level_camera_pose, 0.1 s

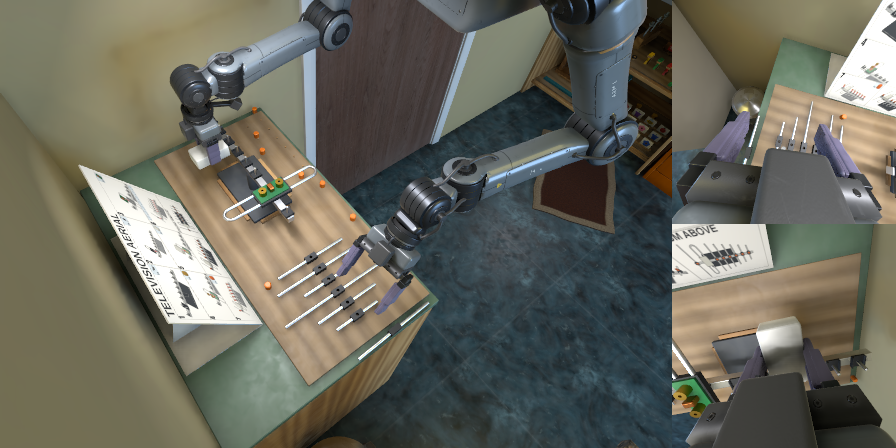R -289 822 734, -4 100 3, -60 -5 80, 50. L 80 760 339, -47 76 -44, -68 0 73, 94. Base. Camera 967, 3 84 54, 100 -4 0
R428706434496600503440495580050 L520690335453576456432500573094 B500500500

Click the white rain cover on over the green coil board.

R438701427498600503440496580040
